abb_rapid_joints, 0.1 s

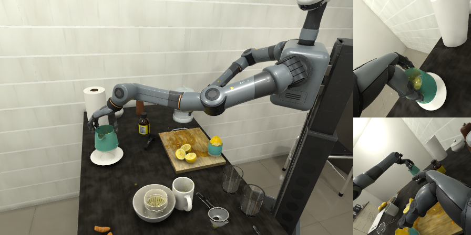R joints 58 47 -89 98 -126 -20 -83, 424 127 187, -34 93 -14, 94 34 -1, 96, tips 17 -19 119, 30 112 120, 6 113 121, -19 113 117. L joints 51 42 -28 44 40 -54 24, 755 483 159, 1 0 -100, -94 -35 -1, 76, tips 16 2 124, 27 -88 125, 6 -93 124, -16 -86 121. Torso joints 681. Camera 107 1121 702, 37 -79 -48, -89 -45 5
T_ROB_R: MoveAbsJ [58.5,47.1,-89.1,97.7,-126.5,-20.3,-82.5], vmax, fine, tool0;
T_ROB_R: g_MoveTo 96.0;
T_ROB_R: Set_thumb [16.7,-19.4,118.6];
T_ROB_R: Set_index [29.8,112.2,119.6];
T_ROB_R: Set_middle [5.6,113.1,121.0];
T_ROB_R: Set_ring [-18.6,113.2,117.0];
T_ROB_L: MoveAbsJ [50.8,42.4,-27.8,43.7,40.0,-53.6,23.7], vmax, fine, tool0;
T_ROB_L: g_MoveTo 75.5;
T_ROB_L: Set_thumb [16.2,1.6,124.3];
T_ROB_L: Set_index [27.3,-87.8,125.1];
T_ROB_L: Set_middle [5.6,-93.0,124.5];
T_ROB_L: Set_ring [-16.1,-86.3,121.1];
Set_torso [681.4];

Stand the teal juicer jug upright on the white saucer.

T_ROB_R: Set_thumb [16.8,-19.4,118.6];
T_ROB_R: Set_index [30.0,113.1,119.8];
T_ROB_R: Set_middle [5.6,113.1,120.9];
T_ROB_R: Set_ring [-18.2,113.0,117.1];
T_ROB_L: MoveAbsJ [51.7,41.6,-28.3,41.5,40.0,-52.4,23.3], vmax, fine, tool0;
T_ROB_L: g_MoveTo 61.0;
T_ROB_L: Set_thumb [18.3,-32.2,123.4];
T_ROB_L: Set_index [26.4,-69.0,123.9];
T_ROB_L: Set_middle [5.6,-82.1,124.4];
T_ROB_L: Set_ring [-16.1,-81.3,121.0];
